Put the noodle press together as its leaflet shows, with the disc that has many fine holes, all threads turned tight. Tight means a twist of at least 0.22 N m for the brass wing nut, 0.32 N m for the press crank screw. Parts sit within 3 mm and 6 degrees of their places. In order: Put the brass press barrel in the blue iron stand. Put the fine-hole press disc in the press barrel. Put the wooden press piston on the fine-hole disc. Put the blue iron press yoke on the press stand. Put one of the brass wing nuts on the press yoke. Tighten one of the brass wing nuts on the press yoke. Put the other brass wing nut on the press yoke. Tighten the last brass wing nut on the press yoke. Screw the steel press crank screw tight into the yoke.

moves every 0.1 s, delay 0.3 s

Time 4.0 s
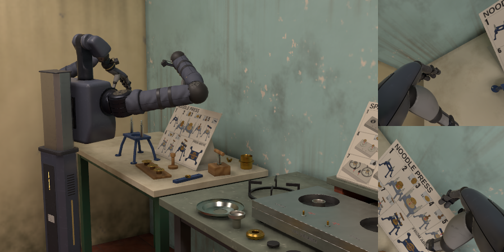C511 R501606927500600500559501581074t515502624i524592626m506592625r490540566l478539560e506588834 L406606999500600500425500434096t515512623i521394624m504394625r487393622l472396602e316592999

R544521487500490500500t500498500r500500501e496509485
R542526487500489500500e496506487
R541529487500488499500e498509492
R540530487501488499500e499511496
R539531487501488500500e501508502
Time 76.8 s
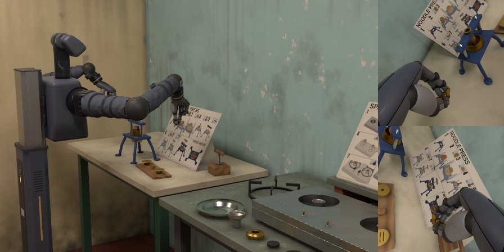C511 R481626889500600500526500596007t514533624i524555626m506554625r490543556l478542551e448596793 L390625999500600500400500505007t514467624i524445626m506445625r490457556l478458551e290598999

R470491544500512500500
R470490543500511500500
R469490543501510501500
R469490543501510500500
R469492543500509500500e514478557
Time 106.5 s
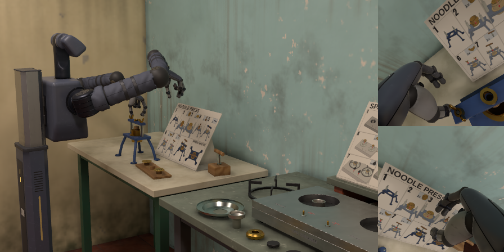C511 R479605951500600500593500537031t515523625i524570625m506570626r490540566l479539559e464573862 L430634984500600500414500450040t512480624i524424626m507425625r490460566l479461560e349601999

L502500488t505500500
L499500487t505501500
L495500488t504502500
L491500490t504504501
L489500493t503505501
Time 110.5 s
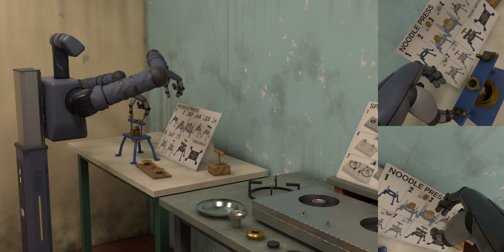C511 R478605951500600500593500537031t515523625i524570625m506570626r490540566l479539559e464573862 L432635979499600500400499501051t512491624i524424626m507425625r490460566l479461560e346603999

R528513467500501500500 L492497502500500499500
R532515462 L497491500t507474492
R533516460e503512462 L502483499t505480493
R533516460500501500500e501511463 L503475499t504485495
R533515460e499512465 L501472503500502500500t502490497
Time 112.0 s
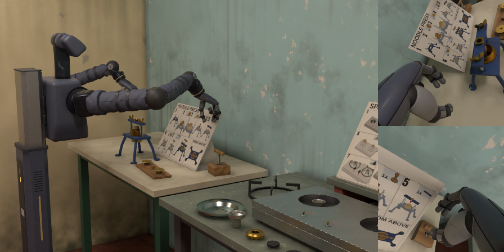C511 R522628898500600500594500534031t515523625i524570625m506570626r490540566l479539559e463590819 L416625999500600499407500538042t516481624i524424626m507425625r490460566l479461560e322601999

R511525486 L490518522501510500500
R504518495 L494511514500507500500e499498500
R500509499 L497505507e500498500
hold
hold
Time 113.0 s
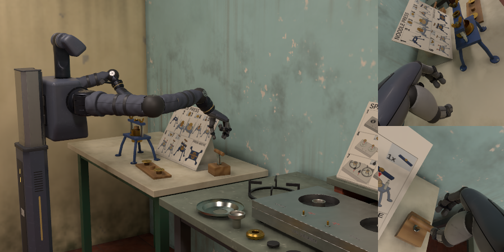C511 R532645885500600500594500534031t515523625i524570625m506570626r490540566l479539559e461597812 L409637999500600499421500561042t515482624i524424626m507425625r490460566l479461560e317605999

R500527500
R500520500
R500514500
R500511500
R500507499
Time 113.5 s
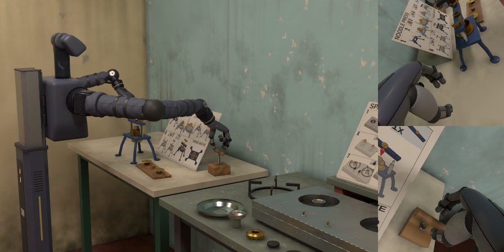C511 R532657885500600500594500534031t515523625i524570625m506570626r490540566l479539559e461601812 L409637999500600499421500561042t515482624i524424626m507425625r490460566l479461560e317605999

hold
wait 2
Rt500506500i500495500m500494500
hold
Rt500506500i500495500m500494500
Rt500505500i500495500m500494500
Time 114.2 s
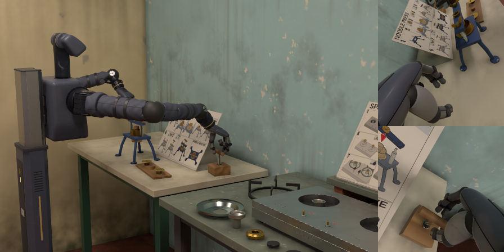C511 R532661885500600500594500534031t515523625i524570625m506570626r490540566l479539559e461603812 L409637999500600499421500561042t515482624i524424626m507425625r490460566l479461560e317605999

Rt500504500i500495500m500494500
Rt500505500i500495500m500494500
Rt500500499m500499499
Rt501509497i499497498m500496497r500500499l500500499
Rt501517494i499493497m499492496r500500497l500500497
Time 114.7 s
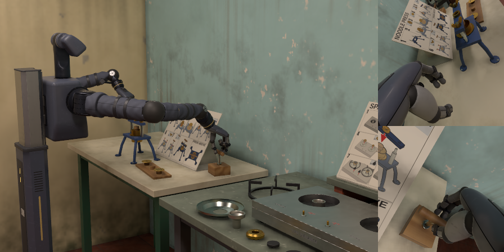C511 R532661885500600500594500534016t515531625i524562626m506561626r490540566l479539559e461603812 L409637999500600499421500561042t515482624i524424626m507425625r490460566l479461560e317605999

Rt502524491i498491496m499489495
Rt502522493r500500497
Rt502521493r500500497l501501498
R500495501r500500497l501501498
R500488501i499490497r500500497l501501498
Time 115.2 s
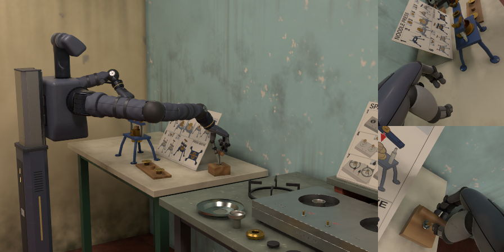C511 R532661885500600500594500534013t515533624i524561625m506560625r490540564l479539557e461603812 L409637999500600499421500561042t515482624i524424626m507425625r490460566l479461560e317605999

R499480500r500500497l500500498e500490498
R499475499
R496471502r500501497l500500498
R489469507500499500500
R479468512500498500500
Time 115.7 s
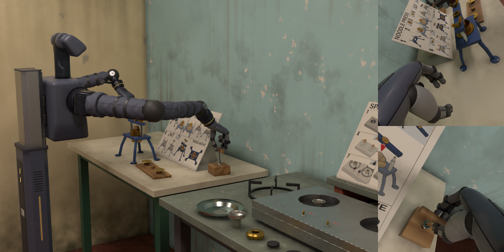C511 R532656885500600500594500534013t515533624i524561625m506560625r490540560l479540554e461600812 L409638999500600499421500561042t515482624i524424626m507425625r490460566l479461560e317606999

R470467518500497500500r499501499l500501499
R464466522500496500500
R462468525500496500500
R461470526500495501500r500501499l500501499e503486508
R461471526500495501500
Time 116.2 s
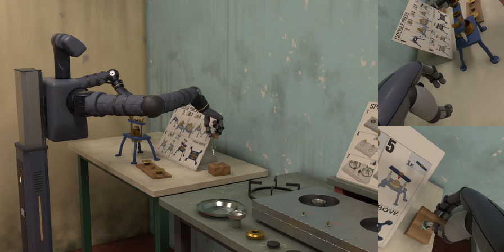C511 R522639891500600500593500537012t515533624i524561625m506560625r490541557l479541552e460595811 L409637999500600499421500561042t515482624i524424626m507425625r490460566l479461560e317606999

R461472526500495500500
R460473528500494501500
R461474528499494501500
R461475529499493500500e506484522
R461477530500493500500e505482523
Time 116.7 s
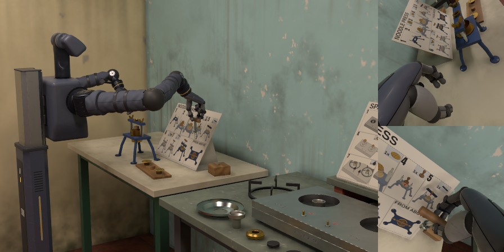C511 R501623905501600500589499545012t515533624i524561625m506560625r490542556l478542551e462588816 L409637999500600499421500561042t515482624i524424626m507425625r490460566l479461560e317606999

R460477531500493501500e505483526
R460478532500492501500e504483529
R461480532500492500500
R461481533500492500500
R460482533500492500500
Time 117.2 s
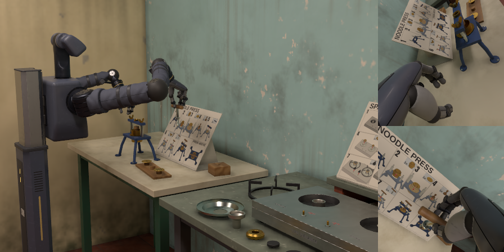C511 R481611920500600500583500555012t515533624i524561625m506560625r490542556l478542551e465581827 L409637999500600499421500561042t515482624i524424626m507425625r490460566l479461560e317606999

R460485534500492501500
R460487535501492501500e496483537
R460490535501492500500
R459493535500493500500
R459498535500494500500
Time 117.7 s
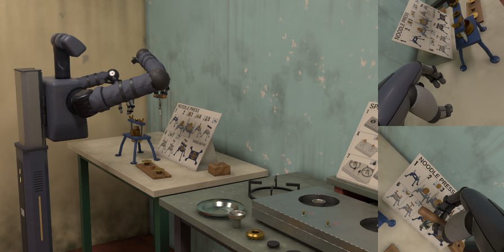C511 R458601940500600499573501568012t515533624i524561625m506560625r490542556l478542551e465571850 L409637999500600500421500561042t515482624i524424626m507425625r490460566l479461560e317606999

R459505534500495500500
R464513529501496500500e489496535
R473520522
R484521512 L500499499
R493518504
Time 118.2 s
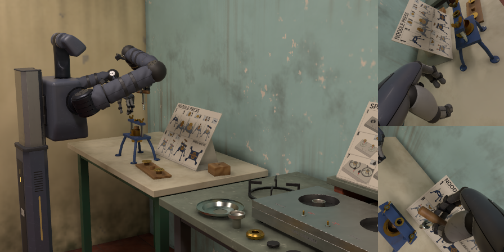C511 R436600958500600499565501576012t515533624i524561625m506560625r490542556l478542551e459566872 L409638999500600499421500561042t515482624i524424626m507425625r490460566l479461560e317605999

R499512500
hold
hold
hold
hold
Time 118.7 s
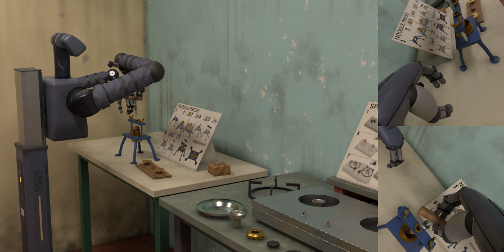C511 R430609963500600500564500577012t515533624i524561625m506560625r490542556l478542551e459569876 L409637999500600499421500561042t515482624i524424626m507425625r490460566l479461560e317605999

R500502500
R499504500
R499505500
R499504500
R500504500
R500505499
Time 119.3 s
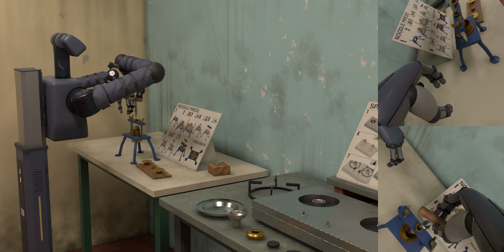C511 R430611963500600500564500577012t515533624i524561625m506560625r490542556l478542551e459569877 L409637999500600499421500561042t515482624i524424626m507425625r490460566l479461560e317605999

R500505499
R500505500t501520493i498489496m500490496r500501500
R500505500
R500505500
R500505500
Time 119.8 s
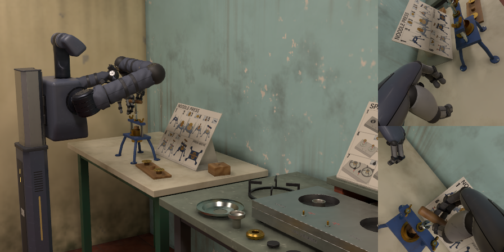C511 R430613963500600500564500577012t515533624i524561625m506560625r490542556l478542551e460571877 L409637999500600499421500561042t515482624i524424626m507425625r490460566l479461560e317605999

R500505499
R500504499
R500503500
R499502500
hold
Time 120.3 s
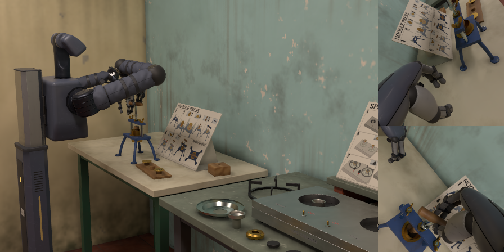C511 R430616963500600500564500577012t515533624i524560625m507560626r490543556l478542551e460572877 L409637999500600499421500561042t515482624i524424626m507425625r490460566l479461560e317605999

hold
R499501501t501510497i499495498m499495498
Rt501500500i500500501m500499500
R500501502t500499500i500502500m500502500
R501501502t500498500i500503500m500503500
R502501502t500497500i500504500m500504500
R503500503t501493500i500508500m500509500r500499502l500499501
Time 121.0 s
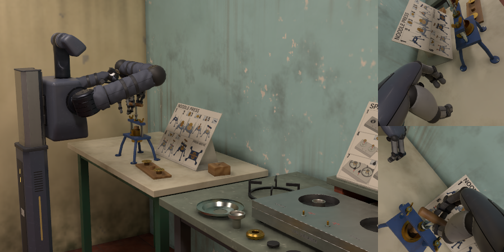C511 R430617963500600500564500577015t514531624i524561626m507561626r490543556l478542551e460573877 L409637999500600499421500561042t515482624i524424626m507425625r490460566l479461560e317605999

R503500504t501484499i500515500m500516499r500498504l500500503
R502500506t501474499i500521500m500520500r500499503l500499504
R498500515t501472499i500525500m500523500r500499507l501498506
R494500525t500483500m500517500r500499505e489497521
R497500530t500495500l500500503
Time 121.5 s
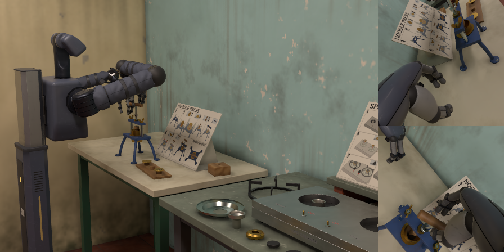C511 R431617965500600500564500577039t515519624i524573625m507574625r490541559l478542553e460573878 L409637999500600499421500561042t515482624i524424626m507425625r490460566l479461560e317605999

R506500529r500500502l500500502
R517500522500500500500r500500502
R525501514t501504501
R529501504t500505501
R529500494t499506501
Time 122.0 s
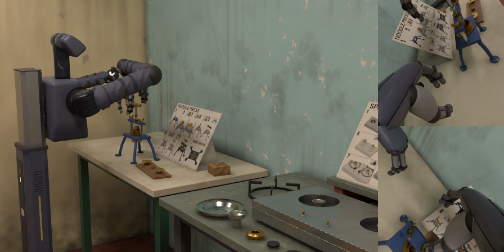C511 R431617978500600499564500577084t515496624i524594625m507594625r490540565l478540558e456573887 L409637999500600499421500561042t515482624i524424626m507425625r490460566l479461560e317606999

R524500483t497507501
R516501475e512499474
R505501470t495503500
R494500470t494499500
R483500476t495496499
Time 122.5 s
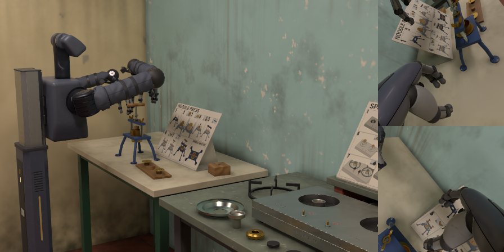C511 R445617975500600500564500577076t518503625i524594625m507594625r490540566l479540559e460576880 L409637999500600499421500561042t515482624i524424626m507425625r490460566l479461560e317606999

R475500484t496494499
R471500496t498492499
R471500507t500491499
R476500517t503491499
R483500525t505493499e487496526
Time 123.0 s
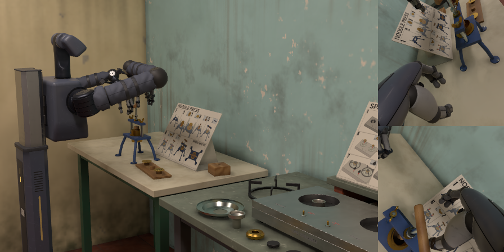C511 R437618965500600500564500577075t510505625i524594625m507594625r490540566l479540559e461574875 L409637999500600499421500561042t515482624i524424626m507425625r490460566l479461560e317606999

R495501529t507496500e488498524
R506501529t508500501
R517501523t508503501
R525501515t506505501
R530500503t503508501
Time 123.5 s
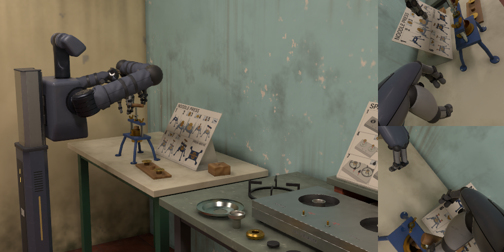C511 R430618975500600499564500577086t512493623i524594625m507594625r490540566l479540559e457573885 L409637999500600500421500561042t515482624i524424626m507425625r490460566l479461560e317605999

R530500492t500508501
R523501482t497508501
R515501474t494506501e512500473
R504501470t492504500e510497473
R493500471t491500500
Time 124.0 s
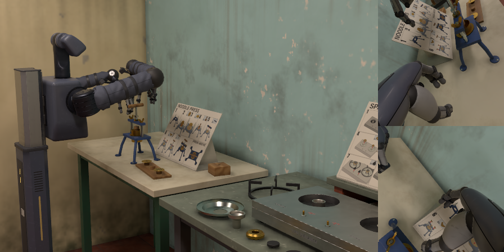C511 R443618978500600500564500577081t522498624i524594625m507594625r490540566l479540559e458576885 L409637999500600499421500561042t515482624i524424626m507425625r490460566l479461560e317605999

R481500477t493497499
R474500485t494494499
R470500497t497491499
R471500508t500491499
R477500519t503491500
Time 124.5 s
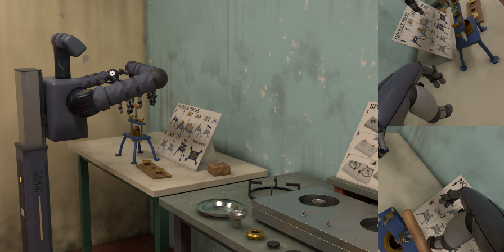C511 R439619965500600500564500577073t512507624i524594625m507594625r490540566l479540559e462575874 L409637999500600499421500561042t515482624i524424626m507425625r490460566l479461560e317606999

R485500526t506493500
R496501529t508496500e488499524
R507501528t509500501e491501518
R519500522t508504501e496503509
R526501514t505506501
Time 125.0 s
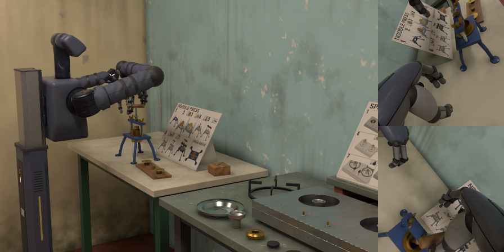C511 R430619974500600499564500577087t510493623i524594625m507594625r490540566l479540559e457574886 L409637999500600500421500561042t515482624i524424626m507425625r490460566l479461560e317606999

R529501501t503508501
R527501491t499508501
R517501491t496508501
R507500496t494507501
Rt493504501
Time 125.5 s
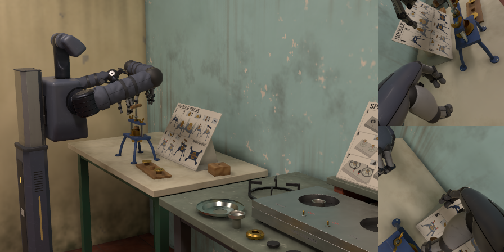C511 R441619980500600500564500577084t521495624i524594625m507594625r490540566l479540559e457576887 L409637999500600499421500561042t515482624i524424626m507425625r490460566l479461560e317606999

Rt492502500
R501500497t493500500
R506500487t493500499
R509501477t493498499
R503501471
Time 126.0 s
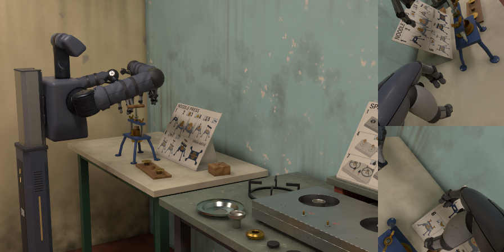C511 R443619978500600500564500577076t517503625i524594625m507594625r490540566l479540559e459576884 L409637999500600499421500561042t515482624i524424626m507425625r490460566l479461560e317606999

R492500472t495495499e507495478
R480500479t497494499
R473500487t498493499
R470500499t501492499
R472500510t503492500
